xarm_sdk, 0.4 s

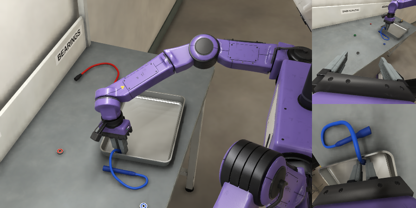R 575 -31 878, -20 5 -98, 97 -11 -20, 15. L 356 498 1067, 63 -57 -53, -69 -72 -4, 94. Base. Camera 228 862 1985, 18 -71 -68, -96 -27 2
right.set_servo_cartesian([574.8, -30.7, 877.9, -168.4, -1.7, 82.9])
right.set_gripper_position(134)
left.set_servo_cartesian([355.5, 498.3, 1066.7, -175.7, -58.1, -47.5])
left.set_gripper_position(850)
base.move(0.0, 0.0, 0.0)

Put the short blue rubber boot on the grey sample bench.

right.set_servo_cartesian([572.7, -15.3, 924.1, -170.2, -0.9, 86.7])
right.set_gripper_position(1)
left.set_servo_cartesian([355.4, 498.2, 1067.0, -175.6, -58.1, -47.5])
